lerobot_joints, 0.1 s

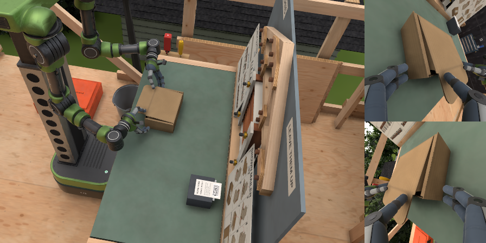R joints 27 -12 109 91 -106 66, 436 -157 89, 47 67 -57, 25 -72 -64, 71, tips 0 -44 145, 12 43 146, -12 43 147. L joints 13 -10 107 90 -98 65, 451 79 88, 39 -73 -57, -34 -69 64, 72, tips 0 46 146, 12 -42 147, -12 -42 147. Torso joints 661. Base. Camera 703 -1162 1472, -5 60 -80, 98 16 6
{"right_j1.pos": 27.2, "right_j2.pos": -12.4, "right_j3.pos": 109.1, "right_j4.pos": 90.5, "right_j5.pos": -105.8, "right_j6.pos": 65.7, "right_grip.pos": 56, "right_thumb_x.pos": 0.0, "right_thumb_y.pos": -44.4, "right_thumb_z.pos": 145.1, "right_index_x.pos": 11.5, "right_index_y.pos": 43.2, "right_index_z.pos": 146.5, "right_middle_x.pos": -11.5, "right_middle_y.pos": 43.2, "right_middle_z.pos": 146.7, "left_j1.pos": 12.6, "left_j2.pos": -10.4, "left_j3.pos": 106.9, "left_j4.pos": 89.8, "left_j5.pos": -97.9, "left_j6.pos": 65.4, "left_grip.pos": 57, "left_thumb_x.pos": 0.0, "left_thumb_y.pos": 46.4, "left_thumb_z.pos": 145.7, "left_index_x.pos": 11.5, "left_index_y.pos": -42.4, "left_index_z.pos": 146.9, "left_middle_x.pos": -11.5, "left_middle_y.pos": -42.4, "left_middle_z.pos": 146.5, "t1.pos": 661.5, "forward.pos": 0.0, "left.pos": 0.0, "turn_left.pos": 0.0}

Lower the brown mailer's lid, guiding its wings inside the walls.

{"right_j1.pos": 27.1, "right_j2.pos": -12.1, "right_j3.pos": 109.2, "right_j4.pos": 90.4, "right_j5.pos": -105.8, "right_j6.pos": 66.4, "right_grip.pos": 55, "right_thumb_x.pos": 0.0, "right_thumb_y.pos": -43.9, "right_thumb_z.pos": 145.2, "right_index_x.pos": 11.5, "right_index_y.pos": 43.2, "right_index_z.pos": 146.5, "right_middle_x.pos": -11.5, "right_middle_y.pos": 42.9, "right_middle_z.pos": 146.8, "left_j1.pos": 12.5, "left_j2.pos": -10.2, "left_j3.pos": 107.2, "left_j4.pos": 89.6, "left_j5.pos": -97.9, "left_j6.pos": 66.0, "left_grip.pos": 57, "left_thumb_x.pos": 0.0, "left_thumb_y.pos": 46.3, "left_thumb_z.pos": 145.7, "left_index_x.pos": 11.5, "left_index_y.pos": -42.8, "left_index_z.pos": 146.9, "left_middle_x.pos": -11.5, "left_middle_y.pos": -42.9, "left_middle_z.pos": 146.5, "t1.pos": 661.6, "forward.pos": 0.0, "left.pos": -0.1, "turn_left.pos": 0.0}
